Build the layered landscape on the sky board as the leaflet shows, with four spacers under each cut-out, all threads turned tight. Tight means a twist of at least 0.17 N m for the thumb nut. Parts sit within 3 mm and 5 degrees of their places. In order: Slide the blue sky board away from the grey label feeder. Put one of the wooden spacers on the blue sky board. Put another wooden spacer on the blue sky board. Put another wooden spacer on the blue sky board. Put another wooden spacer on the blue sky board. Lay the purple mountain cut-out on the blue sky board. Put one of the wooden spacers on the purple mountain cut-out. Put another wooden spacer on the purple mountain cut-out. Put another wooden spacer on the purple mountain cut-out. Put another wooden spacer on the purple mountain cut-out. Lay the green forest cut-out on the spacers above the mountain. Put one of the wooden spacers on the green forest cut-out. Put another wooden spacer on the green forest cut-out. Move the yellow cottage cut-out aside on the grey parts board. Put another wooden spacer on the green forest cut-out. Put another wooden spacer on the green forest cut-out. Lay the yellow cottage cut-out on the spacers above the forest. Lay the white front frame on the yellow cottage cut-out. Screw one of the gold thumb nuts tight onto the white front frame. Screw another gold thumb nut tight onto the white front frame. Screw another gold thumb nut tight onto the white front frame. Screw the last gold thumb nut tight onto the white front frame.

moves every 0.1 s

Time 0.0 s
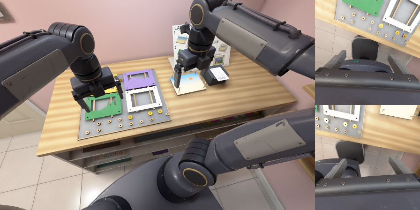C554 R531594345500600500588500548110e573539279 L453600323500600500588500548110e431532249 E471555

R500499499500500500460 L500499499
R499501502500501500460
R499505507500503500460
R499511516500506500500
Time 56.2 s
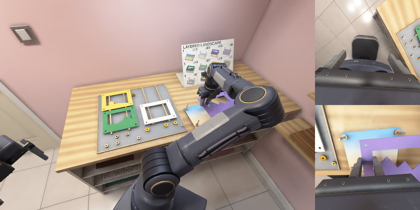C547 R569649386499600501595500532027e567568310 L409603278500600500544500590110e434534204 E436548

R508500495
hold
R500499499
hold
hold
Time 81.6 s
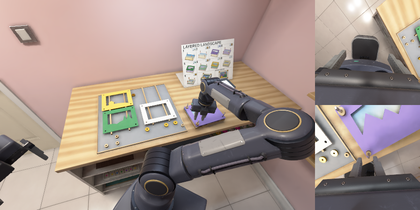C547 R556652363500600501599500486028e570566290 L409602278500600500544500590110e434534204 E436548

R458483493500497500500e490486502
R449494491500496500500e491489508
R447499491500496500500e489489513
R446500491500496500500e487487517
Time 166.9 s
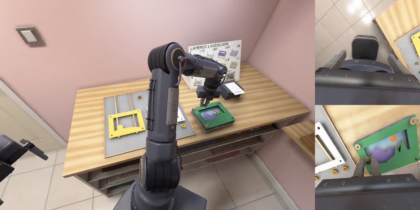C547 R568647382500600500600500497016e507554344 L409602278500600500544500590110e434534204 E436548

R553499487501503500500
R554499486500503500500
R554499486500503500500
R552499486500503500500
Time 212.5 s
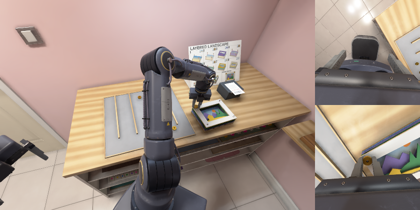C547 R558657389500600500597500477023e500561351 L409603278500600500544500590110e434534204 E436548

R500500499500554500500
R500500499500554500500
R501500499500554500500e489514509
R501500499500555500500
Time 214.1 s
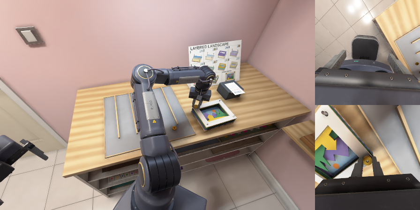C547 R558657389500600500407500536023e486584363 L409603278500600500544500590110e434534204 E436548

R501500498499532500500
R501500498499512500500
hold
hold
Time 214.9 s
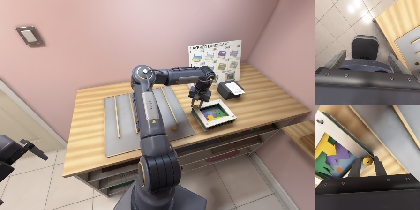C547 R558657389500600500405500532033e485586363 L409602278500600500544500590110e434534204 E436548

R500499499500447500500
R500498499500446500500e504488496
R500498499500446500500
R501499499500447500500
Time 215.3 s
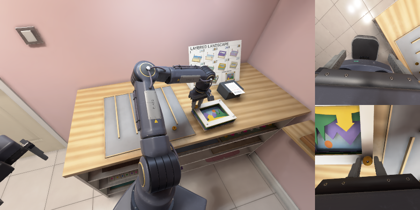C547 R558657389500600500412500452033e487580361 L409603278500600500544500590110e434534204 E436548

R500499499500446500500e506487495
R500499499500446500500
R500499499500446500500e507488495
R501499499500445500500
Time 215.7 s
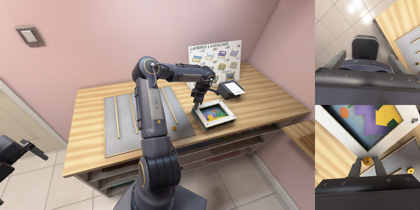C547 R558657389500600500475500403033e490574359 L409603278500600500544500590110e434534204 E436548

R501499498500446500500
R500499498500446500500e510488493
R500499499500446500500
R500499499500445500500
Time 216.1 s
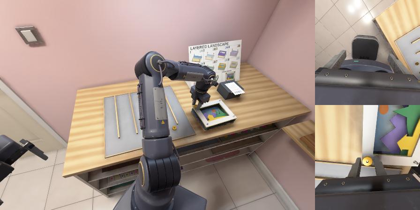C547 R558657389500600500554500416033e494568355 L409602278500600500544500590110e434534204 E436548

R501499499500446500500e511489494
R501499498500446500500
R500499499500446500500
R500499499500446500500e511491493
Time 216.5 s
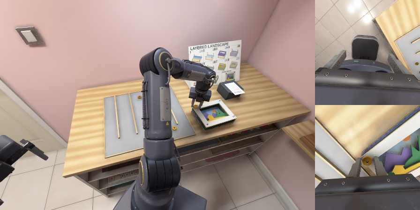C547 R558657389500600500598500482033e499562352 L409603278500600500544500590110e434534204 E436548

R500499499500445500500
R501499499500446500500
R500499499500447500500
R500499499500445500500e510494494
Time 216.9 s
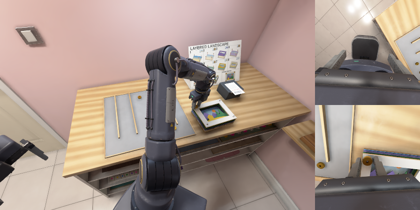C547 R558657389500600500580500560033e505558348 L409602278500600500544500590110e434534204 E436548

R501498498500445500500
R500499498500446500500
R500499499500447500500
R501499499500445500500
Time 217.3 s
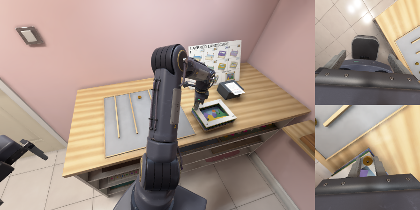C547 R558657389500600499511501599033e509555345 L409602278500600500544500590110e434534204 E436548

R501499499500445500500e508496495
R500499499501450500500
R500499499501469500500
R501499499500489500500
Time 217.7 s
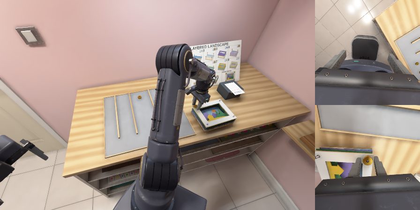C547 R558657389501600500454500589033e513554343 L409603278500600500544500590110e434534204 E436548

R500499499
R500499499500501500467
hold
hold
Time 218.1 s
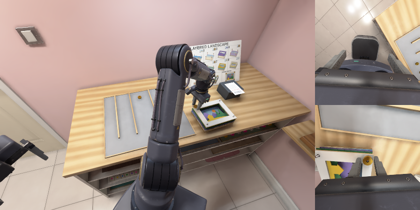C547 R558657389501600500454501589033e513554343 L409603278500600500544500590110e434534204 E436548

hold
hold
hold
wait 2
R500499498500522500500
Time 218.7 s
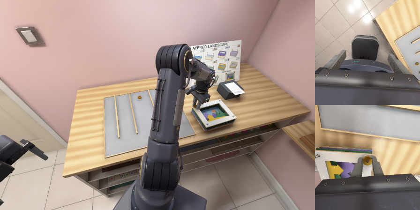C547 R558657389501600500457500590023e513554343 L409603278500600500544500590110e434534204 E436548

R500499498500545500500
R500499499500554500500e489506508
R500499499500555500500
R500499499500553500500
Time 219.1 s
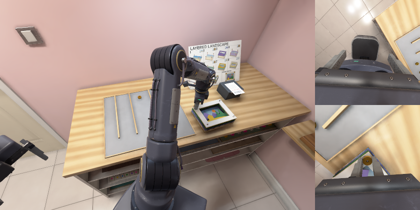C547 R558657389500600499536500593023e509556345 L409603278500600500544500590110e434534204 E436548

R500499499500554500500
R500499499500555500500e488509509
R500499499500555500500
R500499499500554500500
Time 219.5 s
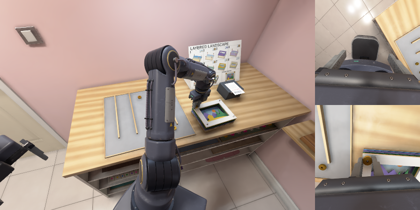C547 R558657389500600499593500537023e504559349 L409602278500600500544500590110e434534204 E436548

R501499499500554500500e488510509
R501499499500554500500
R501499499500554500500
R501499499500554500500e488512509
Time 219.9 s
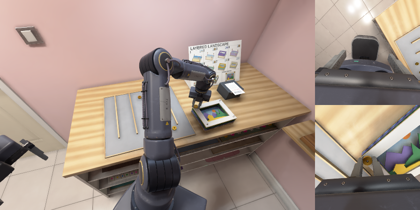C547 R558657389499600500590501457023e499563352 L409602278500600500544500590110e434534204 E436548

R501499499500555500500
R501499499500555500500
R501499498500554499500e488514508
R501500498500555499500
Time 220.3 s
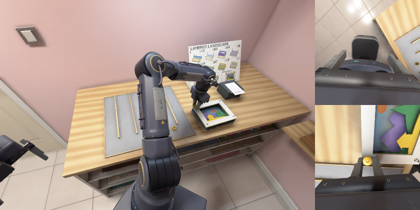C547 R558657389500600500530500405023e494568356 L409602278500600500544500590110e434534204 E436548

R501499498500555500500
R501499498500554500500e491516509
R501500498500554500500
R501500498500554500500
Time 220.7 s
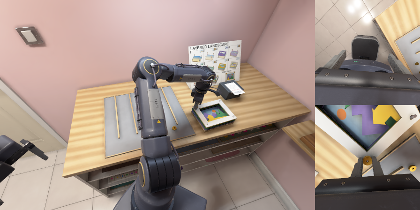C547 R558657389500600500450500413023e490574359 L409603278500600500544500590110e434534204 E436548

R501499498500554500500e493516507
R501499498500554500500
R501500498500554500500
R501500498500554500500e495515506
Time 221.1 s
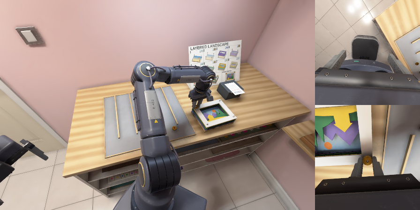C547 R558657389500600500403500477023e487580361 L409603278500600500544500590110e434534204 E436548

R501499498500555500500
R501499498500554500500e496515505
R500499498500550500510
R500499499500531500500
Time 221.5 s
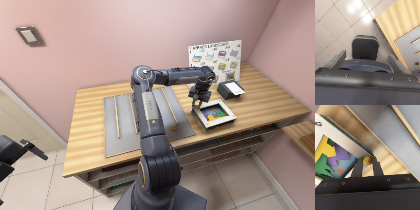C547 R558657389500600500413500550023e485586363 L409603278500600500544500590110e434534204 E436548

hold
R501499499500502500500
hold
hold
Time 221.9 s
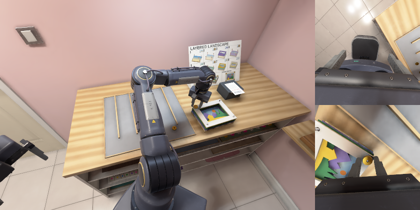C547 R559657389500600500416500554033e485587364 L409603278500600500544500590110e434534204 E436548

R500500499500496500500
R500499499500477500500e501497499
R500499499500457500500
R500499499500449500500e504489497
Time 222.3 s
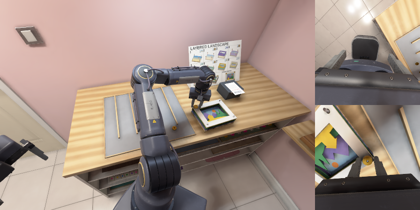C547 R558657389500600500401500513033e486585363 L409602278500600500544500590110e434534204 E436548

R500499499500448500500
R500499498500447500500e505488496
R501499498500447500500
R500499499500447500500e506488495
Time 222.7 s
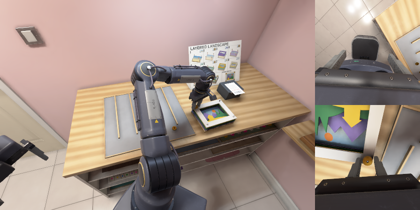C547 R559657389501600500422501438033e488579361 L409603278500600500544500590110e434534204 E436548

R500499499500447500500
R500499499500448500500
R501499499500447501500e509488495
R501499499500446500500
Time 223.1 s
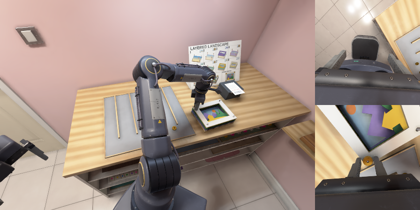C547 R558657389500600500490500400033e491573358 L409603278500600500544500590110e434534204 E436548

R501499499500447500500
R500498498500447500500e509488493
R500498499500448500500
R500499499500447500500
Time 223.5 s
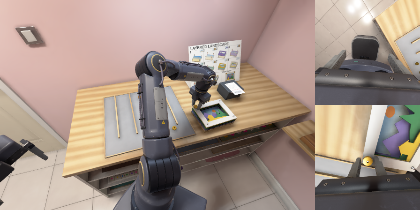C547 R558657389500600500565500424033e495567355 L409602278500600500544500590110e434534204 E436548

R501499499500447500500e511489493
R500499498500446500500
R500499499500447500500
R501499499500447500500e511492494
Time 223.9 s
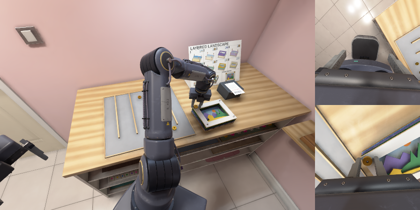C547 R558657389500600500600500494033e500562351 L409602278500600500544500590110e434534204 E436548

R500499499500447500500
R500499499500447500500
R501499498500448500500
R501499499500447500500e510494494
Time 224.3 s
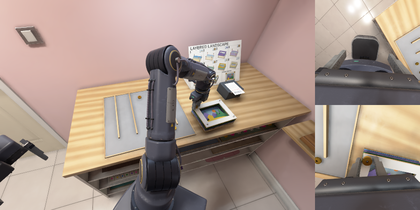C547 R559657389500600500573500568033e505558348 L409602278500600500544500590110e434534204 E436548

R500499499500446500500
R500499499500447500500
R500499499500451500500
R500499499500470500500
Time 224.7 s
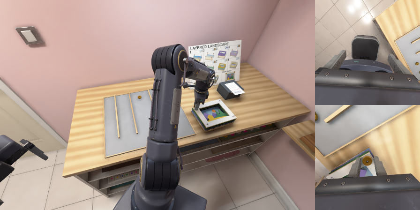C547 R558657389500600499508501600033e510555345 L409602278500600500544500590110e434534204 E436548

hold
hold
R500499499501500500467
hold
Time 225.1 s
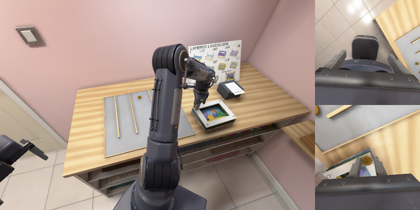C547 R558657389500600500504500600033e510555344 L409602278500600500544500590110e434534204 E436548

hold
hold
hold
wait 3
R501499499500523500500e494505506
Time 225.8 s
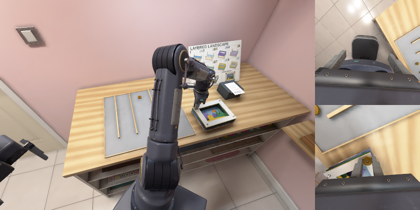C547 R558657389500600500504500600023e510555344 L409602278500600500544500590110e434534204 E436548

R501499499500545501500
R501499499500553500500
R501499499500553500500
R501499498500552500500e488509510
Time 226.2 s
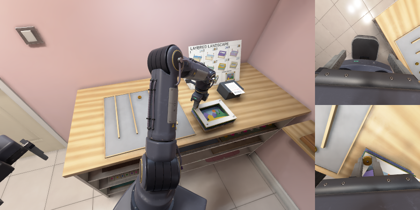C547 R558657389500600500570500571023e506557347 L409602278500600500544500590110e434534204 E436548

R501499498500553500500
R500499498500553500500
R500499499500553500500
R500499499500553500500e488513510
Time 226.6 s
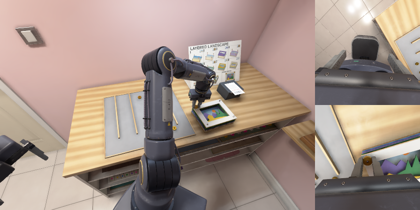C547 R558657389500600500600500499023e501561351 L409603278500600500544500590110e434534204 E436548

R500499499500553500500
R500499499500554500500
R500499499500554500500e490514509
R500499499500554500500
